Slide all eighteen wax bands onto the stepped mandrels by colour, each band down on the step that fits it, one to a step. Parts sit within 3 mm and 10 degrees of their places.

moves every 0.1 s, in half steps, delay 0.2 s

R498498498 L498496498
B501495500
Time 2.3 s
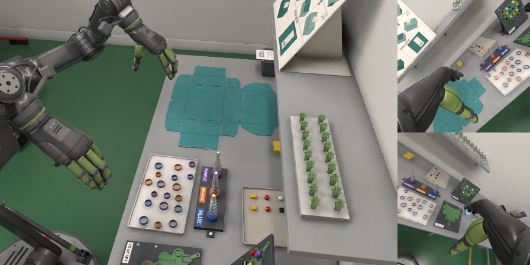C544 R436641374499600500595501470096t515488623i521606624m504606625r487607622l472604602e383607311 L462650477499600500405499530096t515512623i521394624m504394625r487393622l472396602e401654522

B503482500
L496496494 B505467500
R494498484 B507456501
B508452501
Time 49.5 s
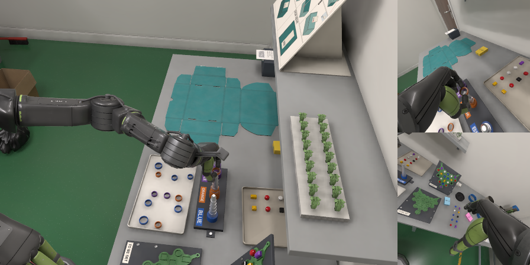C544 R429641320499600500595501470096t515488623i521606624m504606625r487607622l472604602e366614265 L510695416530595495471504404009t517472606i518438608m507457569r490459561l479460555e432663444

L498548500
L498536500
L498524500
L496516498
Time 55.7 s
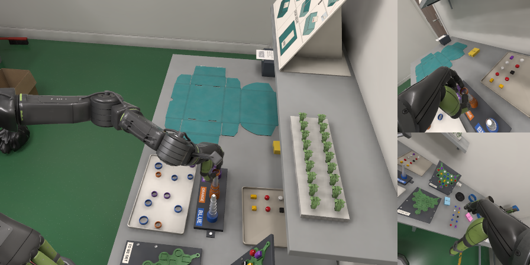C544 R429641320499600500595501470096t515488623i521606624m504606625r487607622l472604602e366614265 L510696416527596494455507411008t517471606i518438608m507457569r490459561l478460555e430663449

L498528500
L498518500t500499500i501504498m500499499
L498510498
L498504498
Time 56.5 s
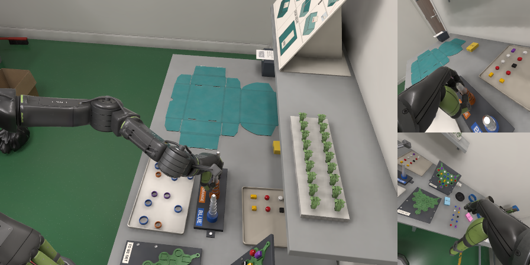C544 R429641321499600500595501470096t515488623i521606624m504606625r487607622l472604602e366614265 L510706416527596494455507411009t517471607i518438608m507456568r490459561l478460555e429668449

Li500502499
L494498500t500501500i500501500
L482502504t500502500i500498500
L470508506t500505502i500496500
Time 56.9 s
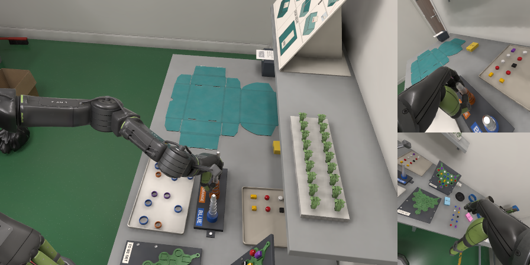C544 R429641321499600500595501470096t515488623i521606624m504606625r487607622l472604602e366614265 L510706416527596494455507411009t517471607i518438608m507456568r490459561l478460555e429668449

L454518496500506502500t499507500i499490499m500500502r500500501l500500501
L444524486500514502500t499505499m500501504r500500502l500501502
L446522478500524504500i499495499m500501505r500501503l501502503e482510536
L456514474498532504500r500501503l501501503e484502536
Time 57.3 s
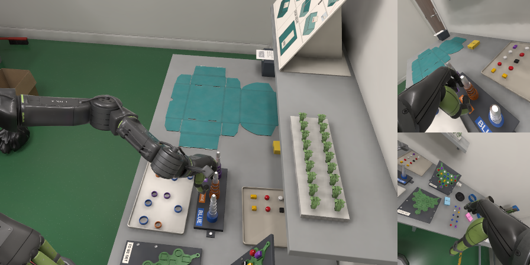C544 R429641320499600500595501470096t515488623i521606624m504606625r487607622l472604602e366614265 L505709416527596493453507412016t517475608i518433608m507456568r490459561l478460555e427670454

L460510474498534504500i500501500m499500502r500500502e484502532
L460510472498534506500r500500502e486502528
L462508470498536506500m500500501l500500501
L464508470498536504500
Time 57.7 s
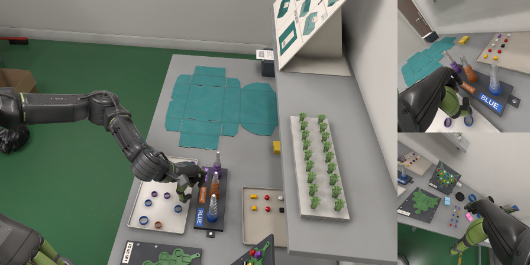C544 R429641320499600500595501470096t515488623i521606624m504606625r487607622l472604602e366614265 L494713411522597487435504424020t516478607i517428607m507457573r490460565l479461559e423672461

L464506470498534504500
L462508470498534506500
L464508468498536504500
L464506468498536504500
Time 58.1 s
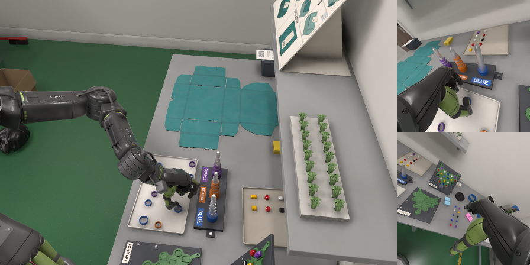C544 R429641321499600500595501470096t515488623i521606624m504606625r487607622l472604602e366614265 L486716404514597481417501444020t516478606i517429608m506457574r490460566l479461559e420672467

L464508470498534506500
L464508470496534504500
L462510468498530504500
L462512470498524504500
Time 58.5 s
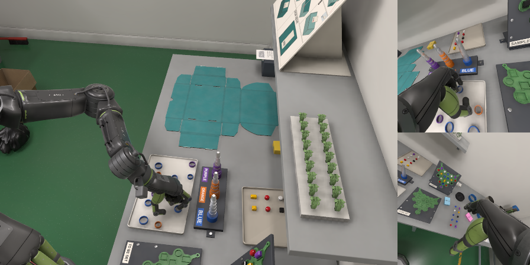C544 R429641321499600500595501470096t515488623i521606624m504606625r487607622l472604602e366614265 L478718397504597477405497468020t516478606i517429608m507457574r490460566l479461559e418672470

L472512476498514502500e500500498
L484510486
L492504492
L494504498
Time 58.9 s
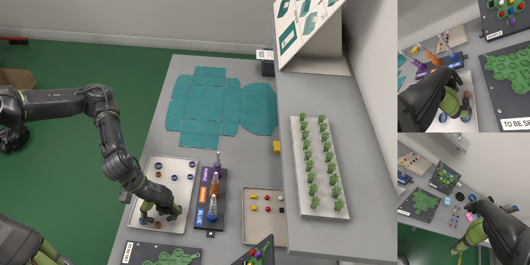C544 R429641321499600500595501470096t515488623i521606624m504606625r487607622l472604602e366614265 L470721391498597475401494485020t516478606i517429608m507457574r490460566l479461559e417673471

hold
hold
hold
L498504502t501495500i501505500
